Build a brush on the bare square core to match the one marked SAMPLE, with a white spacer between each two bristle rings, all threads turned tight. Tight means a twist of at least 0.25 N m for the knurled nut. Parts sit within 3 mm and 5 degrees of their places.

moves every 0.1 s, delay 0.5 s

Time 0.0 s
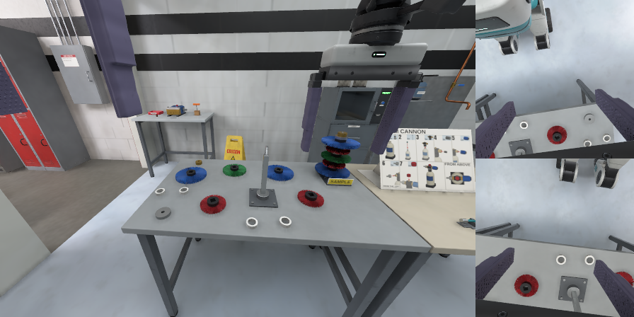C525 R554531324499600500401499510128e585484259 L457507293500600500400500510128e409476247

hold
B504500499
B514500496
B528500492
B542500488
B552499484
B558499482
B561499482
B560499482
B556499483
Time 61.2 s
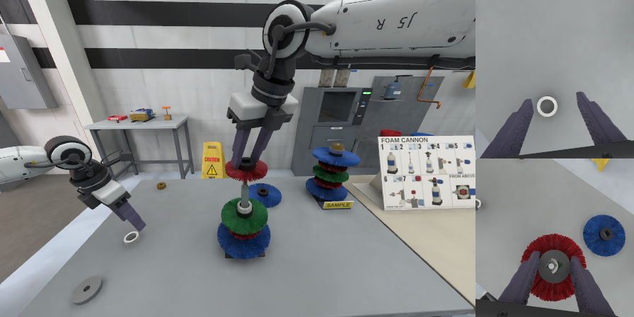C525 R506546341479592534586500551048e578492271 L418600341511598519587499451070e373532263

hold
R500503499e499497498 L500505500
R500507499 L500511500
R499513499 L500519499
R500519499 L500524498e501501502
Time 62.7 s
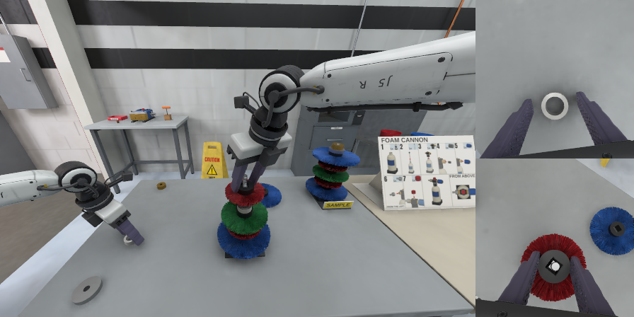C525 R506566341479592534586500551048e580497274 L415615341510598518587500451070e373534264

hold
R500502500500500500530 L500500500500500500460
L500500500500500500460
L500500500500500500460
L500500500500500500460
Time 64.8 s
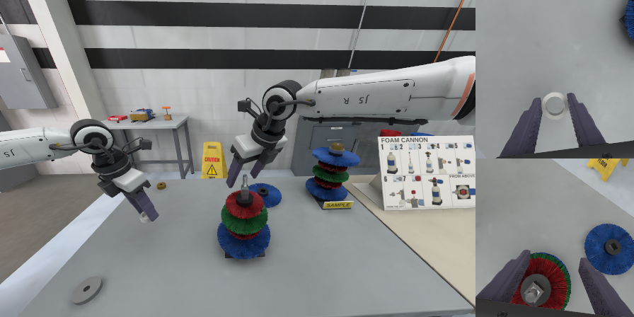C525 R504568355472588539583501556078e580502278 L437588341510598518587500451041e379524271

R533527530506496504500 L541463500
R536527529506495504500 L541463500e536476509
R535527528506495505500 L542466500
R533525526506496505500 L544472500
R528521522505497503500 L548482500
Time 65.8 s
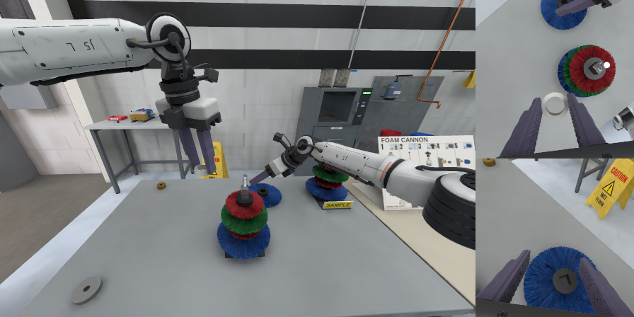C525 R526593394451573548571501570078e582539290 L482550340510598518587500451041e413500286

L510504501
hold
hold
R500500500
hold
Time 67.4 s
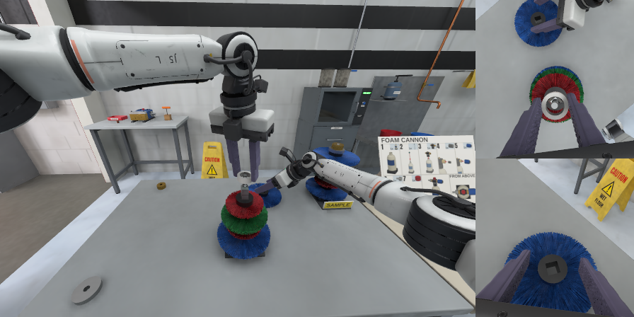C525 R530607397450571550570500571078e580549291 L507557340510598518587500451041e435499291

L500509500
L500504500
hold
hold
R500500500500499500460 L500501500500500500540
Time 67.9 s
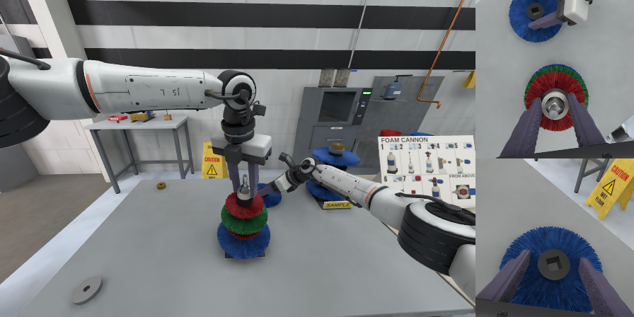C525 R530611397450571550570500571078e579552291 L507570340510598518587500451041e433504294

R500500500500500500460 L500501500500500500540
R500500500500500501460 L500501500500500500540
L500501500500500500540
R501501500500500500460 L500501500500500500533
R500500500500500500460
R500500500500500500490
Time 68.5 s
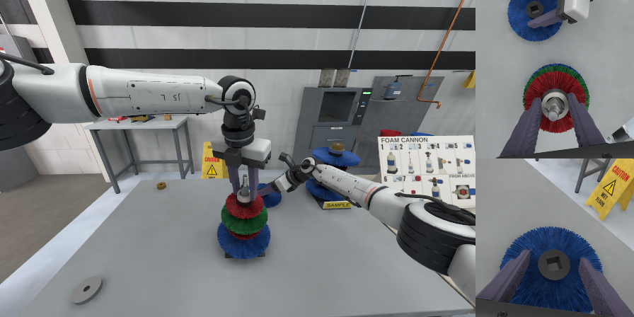C525 R530611397449571549569500572078e579552291 L507571340510598518587500451041e433504295

R500500500500500500490
R500496500500500500490 L498498497
R500490499 L496496492
R498478497500499500500 L491493485
R497466493500497500500 L484491478500501499500
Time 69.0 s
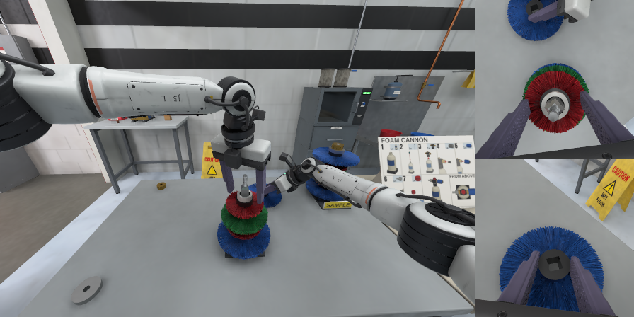C525 R530611397449570549570500572049e579553291 L507572340510598518587500451084e433505295

R495456488500496500500 L476494475501504498500
R493451483500495500500 L469501477502507497500e454499485
R492449481500494500500 L462508482503511495500e445508482
R492449480499493500500 L457513486503513494500
R491449480499493500500e505472495 L455516488503514493500
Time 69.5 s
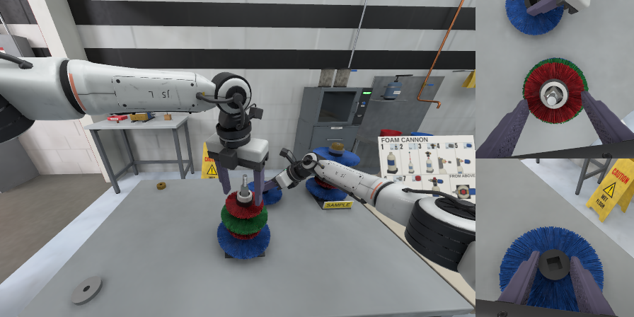C525 R529602396448570549568500573049e582547290 L503569334511598518587500451084e426502292

R491449481500493500500e503472494 L455518488504515493500
R491449481500493500500 L455518488504515493500
R491449480500493501500 L455517488504514493500
R491452478500494501500 L454517487504514493500
R490458475500494500500 L454517487504515493500
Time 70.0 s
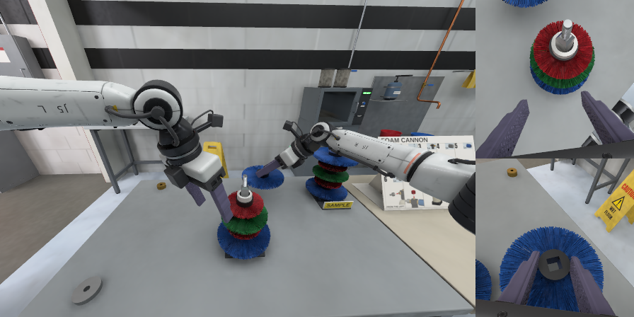C525 R526578387444571543561500579049e589536288 L485573325523595521577496436084e403506284

R487469469500493500500 L454517487503515493500
R484482461500493500500 L454517487504515493500
R481492454500493500500 L455516487504515493500
R480496450499493500500e522492483 L455516487504515494500
R480500452499494501500 L454517487504515494500
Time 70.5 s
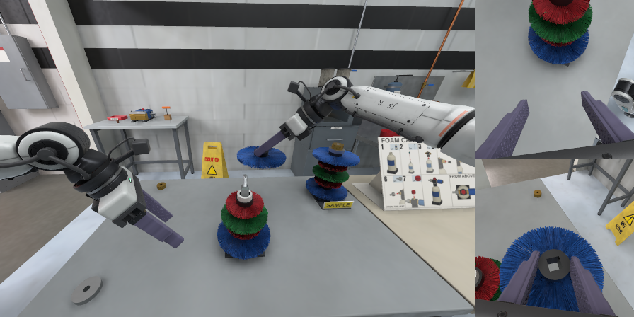C525 R521551375439570536551500586049e590522284 L460582318542589520555493417084e373528263

R482503457499494501500 L454517486505515493500
R487504467499495500500 L455516486505514493500e501513482
R492505480 L457516487504514494500
R496504491500499500500 L465513490503512495500
L475510492502509497500
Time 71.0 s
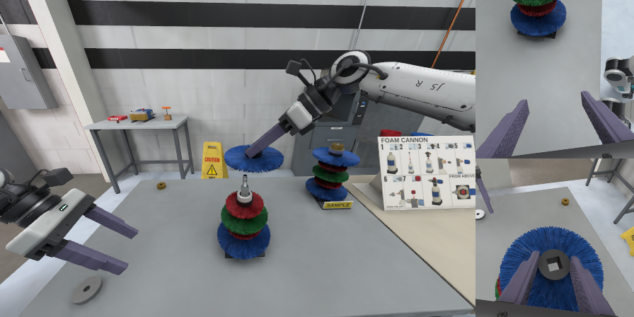C525 R511543352435571529540499592049e599516277 L435591311559580512529494404084e363545238

L486505496502505499500
R500500500 L494502499
hold
L500500500
hold
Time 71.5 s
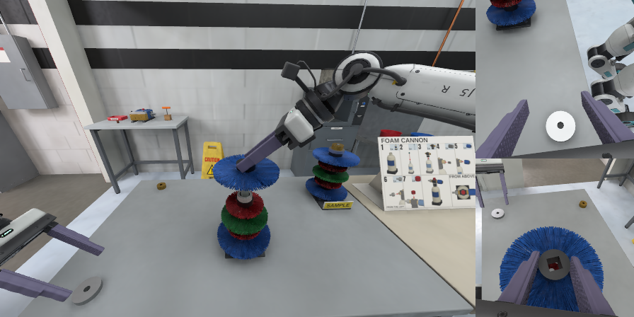C525 R506546340434571525535500594049e604515273 L413599305570571502505499400084e363550228

R500501500 L500503500
R499503500 L500508500
R499507500 L500515500
R499512500 L500521500
R499517500 L500524499500501500500
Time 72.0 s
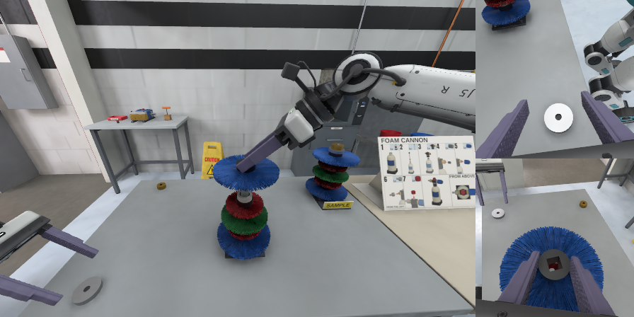C525 R506546340434571525535500594049e604515273 L410600304571571501502500400084e363550228

R500520500 L499522499
R501521500 L500516500
R501521500 L500510500
R500518500 L500505500
R499516499
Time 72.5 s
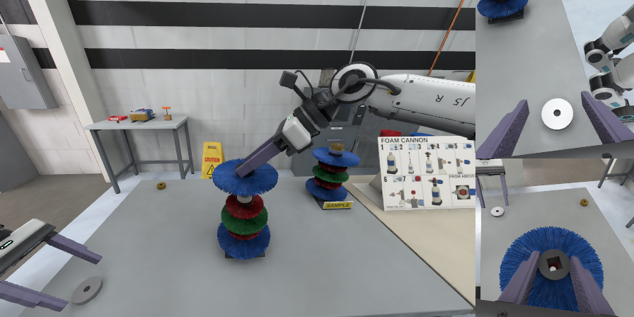C525 R505550340434571525535500594049e604516274 L410608304571571501501500400084e363550229

R500512500
R500508500
R500504500
hold
hold
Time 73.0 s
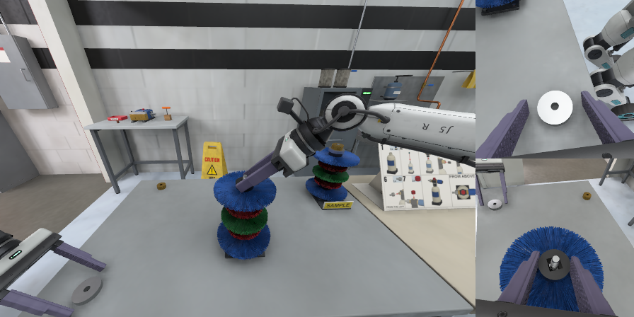C525 R505562340434571525535500594049e606522274 L410614304571571500501500400084e363549230

R500502500500500500529 L500500500500500500460
L500500500500500500460
L500500500500500500460
L500500501500500500460
L500500500500500500460
L500500500500500500490
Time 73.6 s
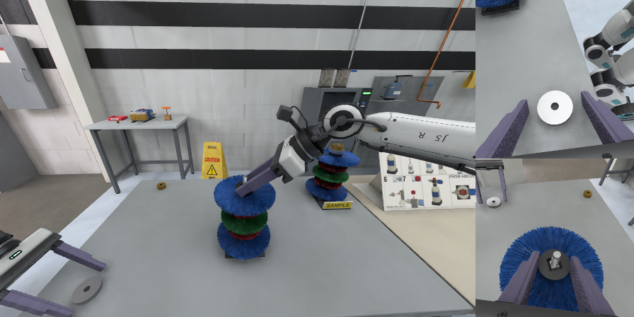C525 R505564340434570525535500594049e607523274 L410614304571571500501500400084e363549230

R503498499 L500497500500500500490
R508496497e505496494 L501491501500500500490
R517493494 L507481503
R528490492 L516472505
R537488494 L525466509
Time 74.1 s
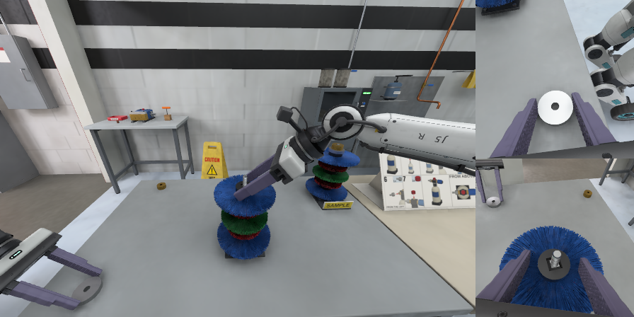C525 R505564340434570525535500594077e607523274 L410614304571571500501500400055e363549230

R543489499 L533464512
R547492504 L538464514
R550494507 L539464515
R550496508e512505487 L539465515
R548496509e509502489 L539465514
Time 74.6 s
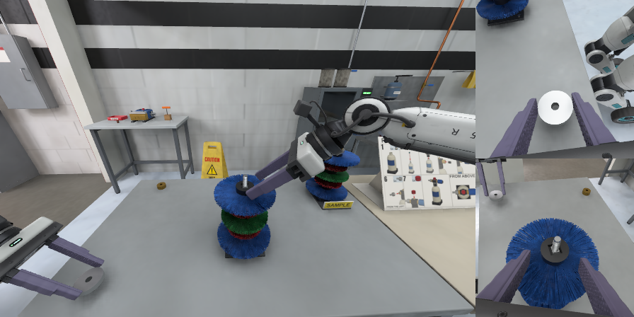C525 R517559337434570526535499594078e615523267 L417602306570571501501500400055e363548231

R540496508 L540465515
R529498506 L540465515
R516499503 L539464515e511478530
R506500501 L539464515e513475529
L539465515e516474529
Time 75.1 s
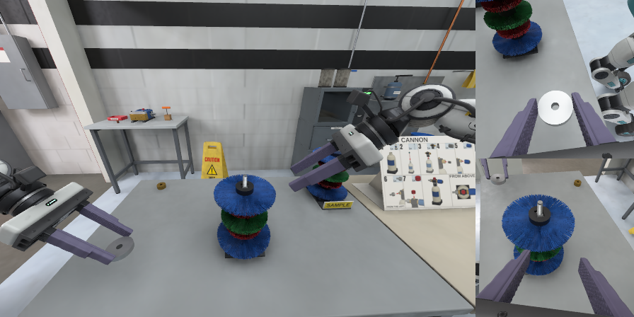C525 R543556340433570525535500594078e623526259 L438583314570571500501500400055e364542244

L539465514
L539465515
R500499500 L540467515
L542472516
L544480517
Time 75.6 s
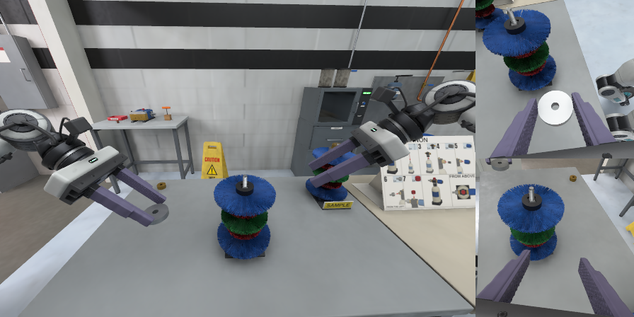C525 R552556341434570525535500594078e624527257 L457566321570571500501500400055e369533257

L547488518e532481526
L549495518e535484526
L548499517e535489524
L542503516500499499500e532494521
L531505513
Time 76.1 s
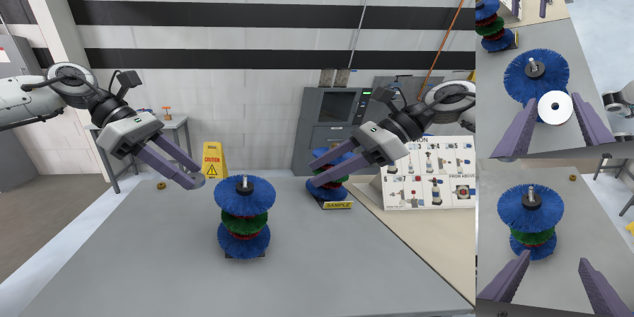C525 R552555342434571525535500594078e624527257 L482548330570571500501500400055e386517276

L518505508
L508504504
L503502501
hold
hold
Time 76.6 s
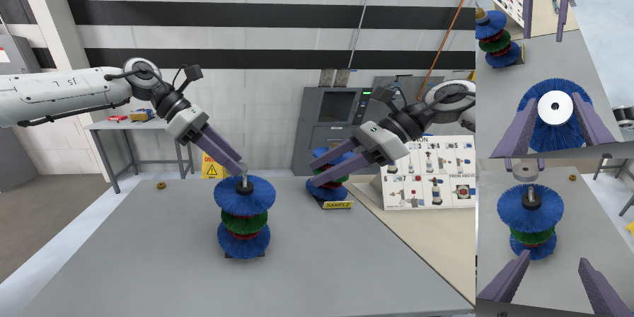C525 R552555342434570525535500594078e624527257 L504547338570571500501499400055e401512287

hold
L499501500
L499503499
L500505499
L500507499
L500507499
L500506500
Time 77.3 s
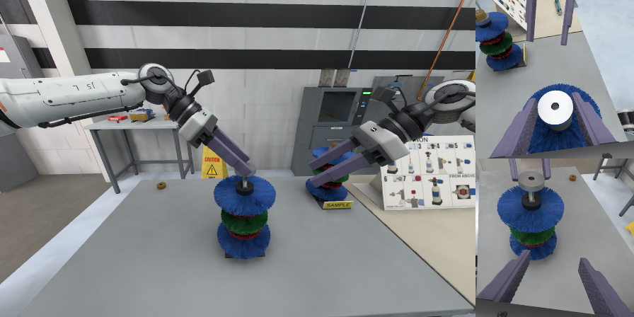C525 R552555342434570525535500594078e624527257 L508549340571571500501500400055e405512289

L500504500
hold
L500501500
hold
hold
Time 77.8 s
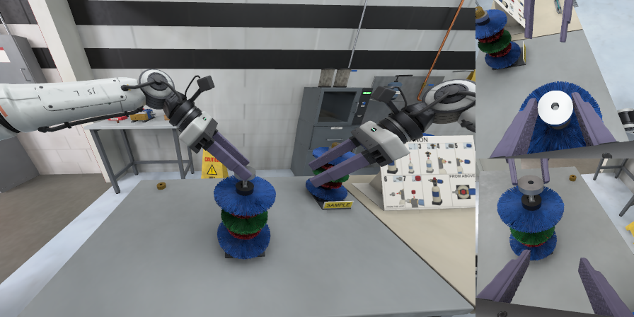C525 R552555342434570525535500594078e624527257 L508551339571571501501500400055e404513289

hold
L500504500
L500509500
L500514500
L500515500
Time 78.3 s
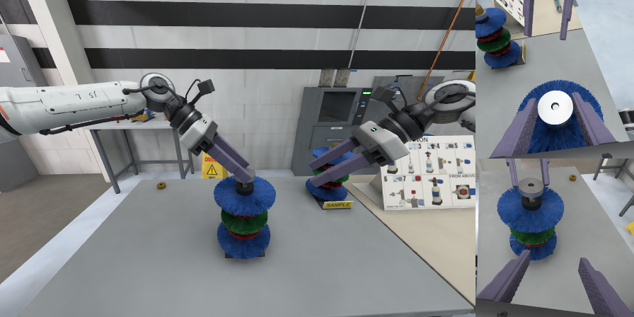C525 R552555342434570525535500594078e624527257 L508553339571571501501500400055e404514290

L500511500
L500506500
hold
hold
L500501500500500500513
hold
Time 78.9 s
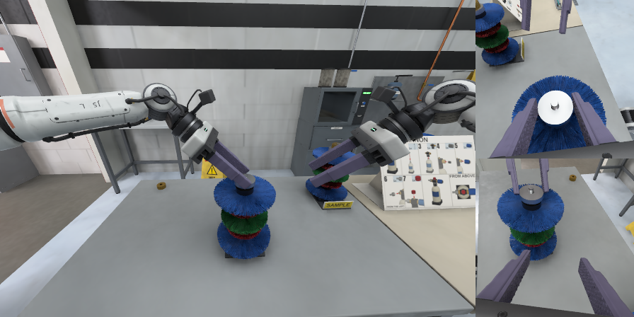C525 R552555342434570525535500594078e624527257 L508559339571571500501499400055e403516290

hold
hold
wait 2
L499498499
L496494500
L491488500
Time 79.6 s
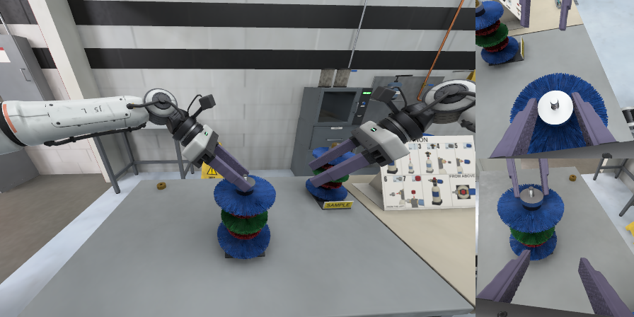C525 R552555342434570525535500594078e624527257 L508560339571571501501500400061e403517290

L484483502500499500500
L477481506500497500500
L470490514500493500500e487496489
L466501521500490501500
L463512528500486500500
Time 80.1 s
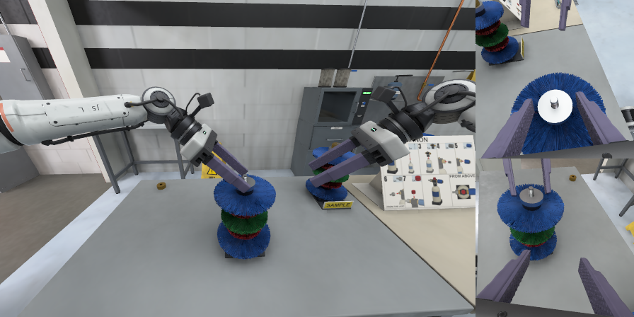C525 R552555342434570525535500594078e624527257 L506557339571571501501500400068e402516289

L460520533500484500500
L459524535500483500500
L460523535500483500500
L460523534500483501500e490505493
L459523534500483501500e493504495
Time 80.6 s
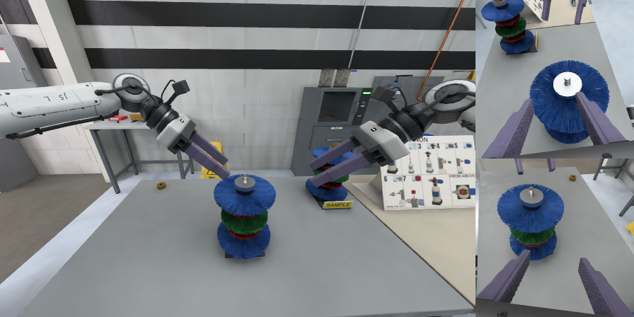C525 R552555342434570525535500594078e624527257 L490554348570571512517500401068e394516284

L459522535501483500500e494505496
L458523534500483500500e495508498
L458522534500482501500
L459523534500482501500
L459522534501483500500
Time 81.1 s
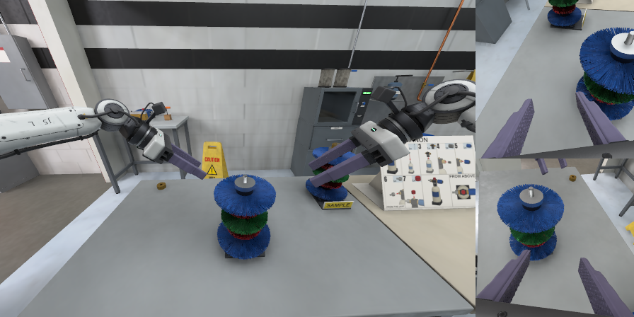C525 R552555342434570525535499594078e624527257 L468567367563571533547500412068e388521280

L458523533501483500500
L458523533500483500500
L458522533500483501500
L458523533501482501500
L458522533501482501500
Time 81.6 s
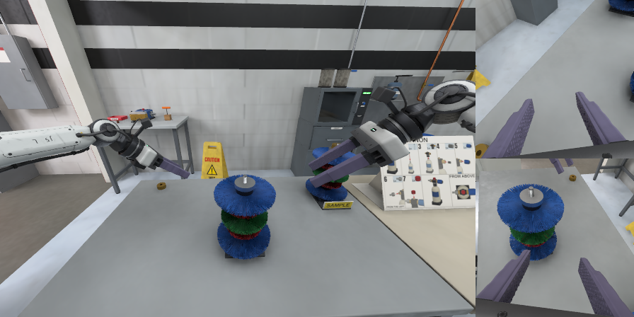C525 R552555342434570525535500594078e624527257 L447579384550571549570500429068e387525281

L459522531500483500500
L463519529500485500500
L472515522501488501500
L482510514501492501500
L491504507
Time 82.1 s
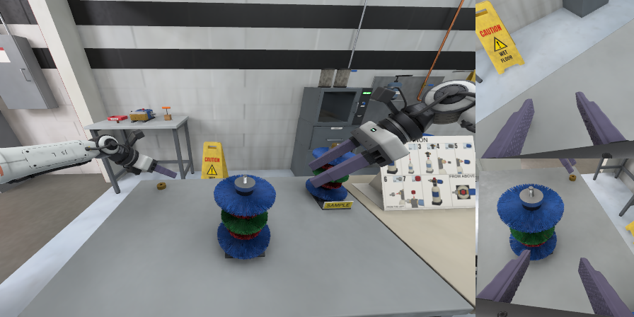C525 R552555342434570525535500594078e624527257 L424591402532571563589500455068e390530286

L498501503
L500500501500499500500
hold
hold
L501505500
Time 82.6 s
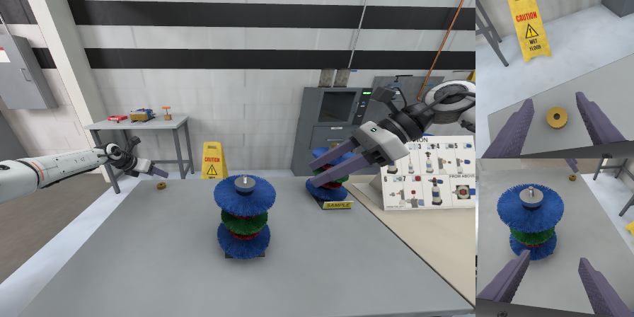C525 R552555342434570525535500594078e624527257 L409599414518571568597500475068e399538293

L500511499
L500519499
L500524498
L501524499
L500520499
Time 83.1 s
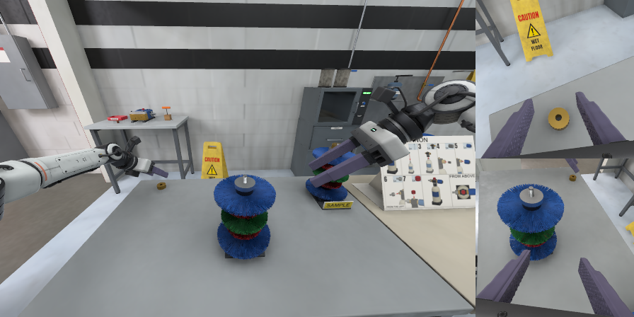C525 R552555342434570525535500594078e624527257 L409600414517571569597500476068e400539294

L500513500
L500507500
L500503500
hold
hold
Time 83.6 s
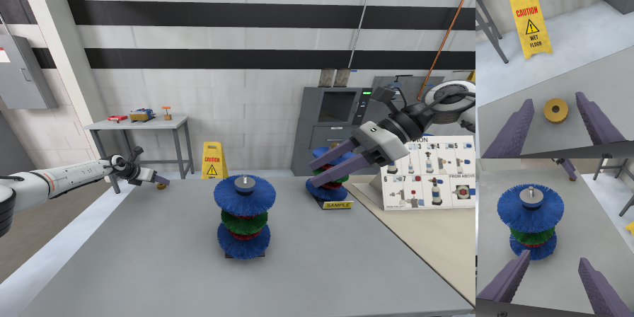C525 R552555342434570525535500594078e624527257 L409610414517571569597500476068e400544294

L501500500
L501500500500500500460
L500500500500500500460
L500500500500501500460
hold
L500500500500500500460
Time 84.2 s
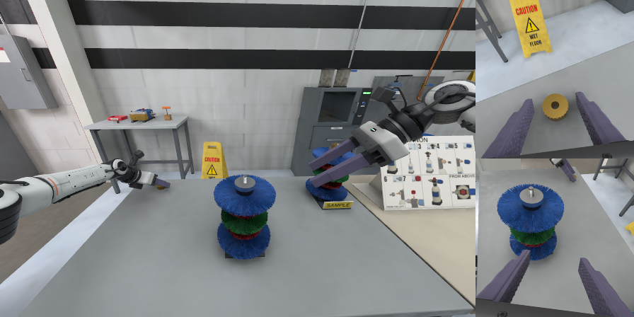C525 R552555342434570525535500594078e624527257 L409613414517571569597500476068e401546295

L500500500500500500460
L500499500500500500490
L501493499500500500490e498491499
L503486498501501500490e495486496
L510475493501503500500
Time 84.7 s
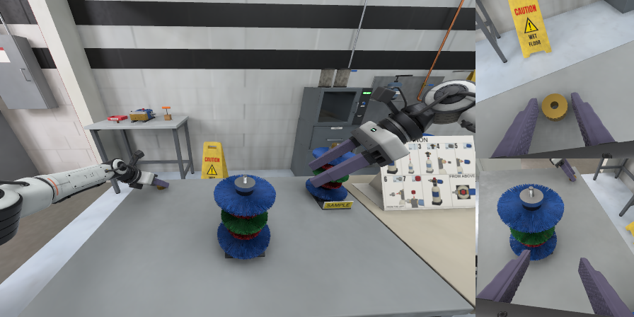C525 R552555342434570525535500594078e624527257 L409613414518571568597500475042e401547295

L518469486500506500500
L528466480500509500500
L534467475499511500500
L537467473499512499500
L538466473500512499500e486485484
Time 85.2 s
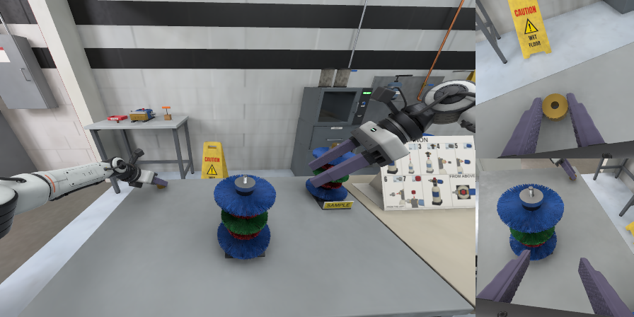C525 R552556342434570525535500594078e624527257 L409611413518570569597500474039e400544294

L539467473500512500500
L539467473500513500500
L539466472500513500500
L538467472499513500500
L538466472499512499500
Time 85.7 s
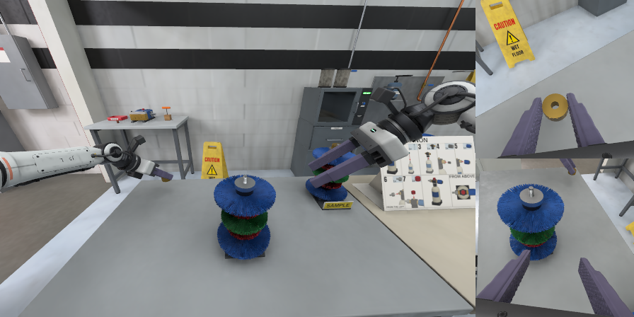C525 R552556342434570525535500594078e624527257 L426592401530570564590500457039e390528285

L538467472500512499500
L538467472500513500500
L538467473500513500500e505486498
L538466473500512500500
L538467472500512500500
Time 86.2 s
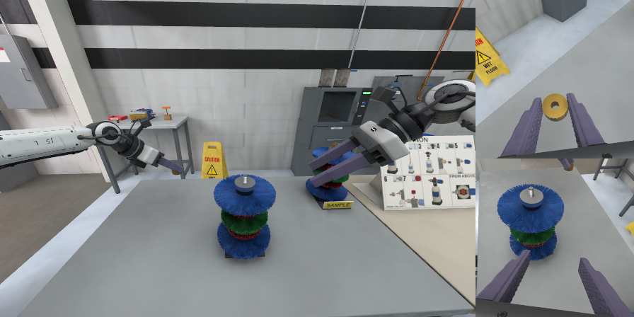C525 R552555342434570525535500594078e624527257 L447574386544571555578501438039e387521279

L539471471500512499500
L539475471500512499500
L541483469500513500500
L543490467500512500500e511490504
L544496466499512500500e512491505
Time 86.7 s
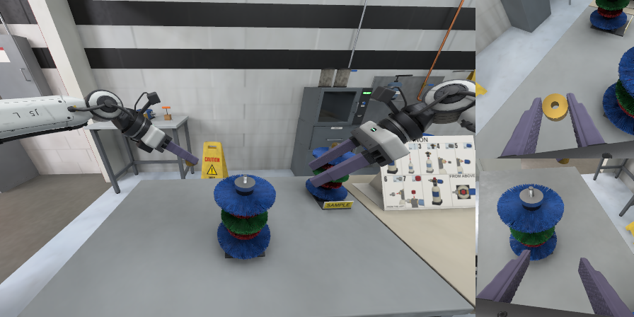C525 R552555342434570525535500594078e624527257 L467556370555571544562501422039e389514278

L543498467500512499500e513493507
L540502470500511499500
L534504474500509500500
L522505482500506500500
L512503491500503499500
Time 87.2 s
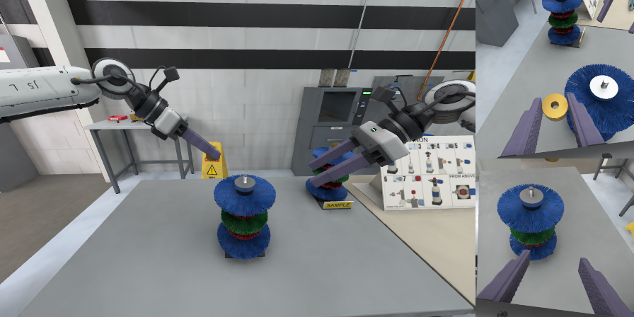C525 R552555341434570525535500594078e624527257 L488546355563571532545501411039e394510280

L504502496
hold
hold
hold
hold
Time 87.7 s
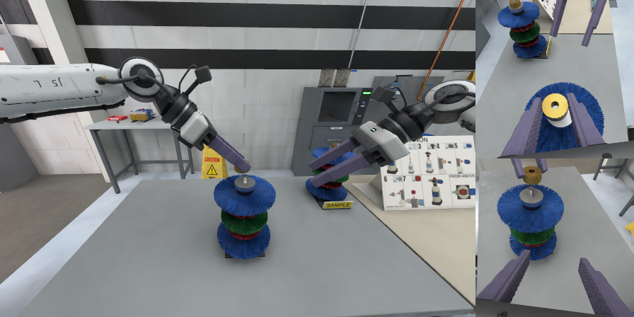C525 R552555342434570525535500594078e624527257 L507548340568571520528501404039e400507284

L500501501
L501503501
L501505501
L501507501
L500507501
L500505500
L500503500
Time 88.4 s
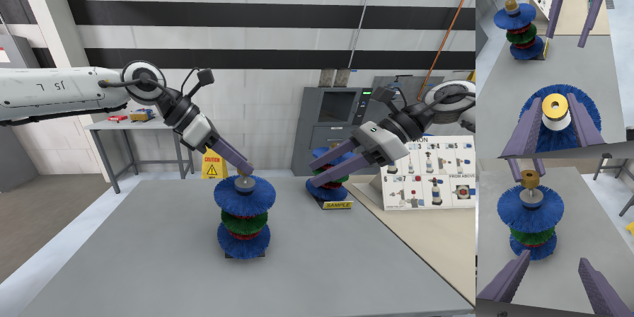C525 R552555342434570525535500594078e624527257 L508549339568570520527500404039e400508284

L500504500
hold
hold
hold
L500500500
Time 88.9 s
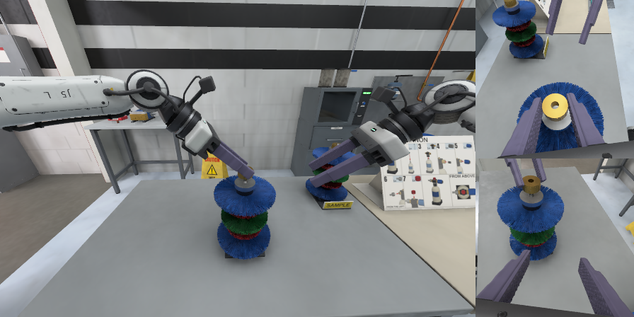C525 R552555342434570525535500594078e624527257 L508551340568570520527500404039e400509284

L500501500
L500503500
L500505500
L500504500
L500502500
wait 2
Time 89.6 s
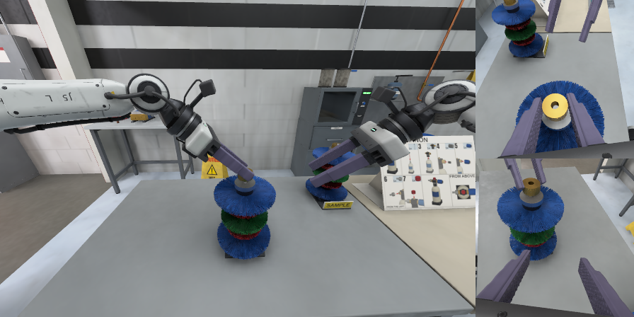C525 R552555342434570525535500594078e624527257 L508553340568570520527500404039e400509285

hold
hold
L500500501500500500517
hold
hold
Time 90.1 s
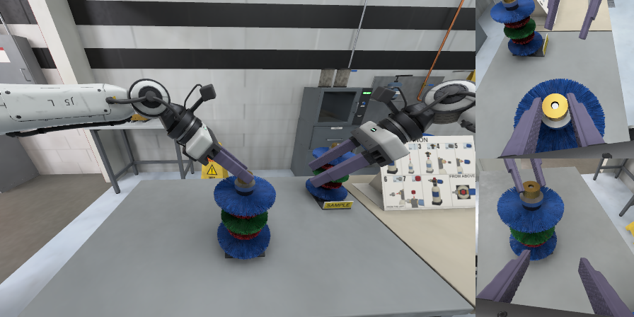C525 R552555342434570525535500594078e624527257 L508555340568570519527500404039e400510285

hold
L500501499500500501500
L500502499499500504500
L500502499498500507500
L500502500496500512500
L499502500495500515500
L500503500495500517500
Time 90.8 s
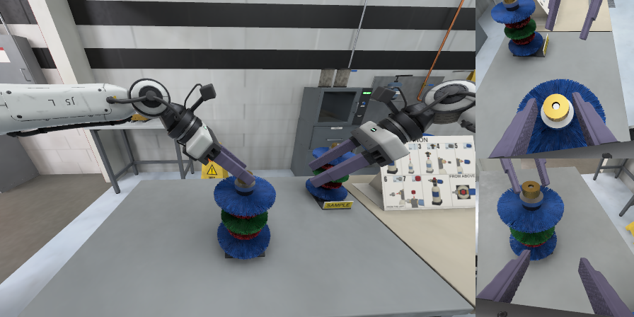C525 R552555342434570525535500594078e624527257 L508555340568570520527500404056e400510285

L499503500496500517500
L499501499496500517500
L499501499495500517500
L499502500495500517500e542490503
L498502500495500517500
